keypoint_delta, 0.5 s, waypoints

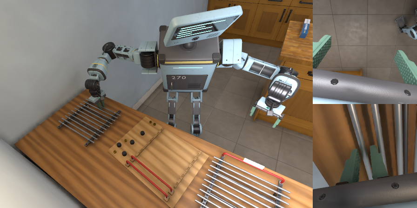R -478 909 899, 0 100 0, -54 0 -84, 19. L 518 774 603, 0 100 1, -70 -1 71, 110. Base. Camera 1754, -5 71 70, 100 8 0

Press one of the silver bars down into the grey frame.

R500486500498500496503500503 L500500500 B500500500
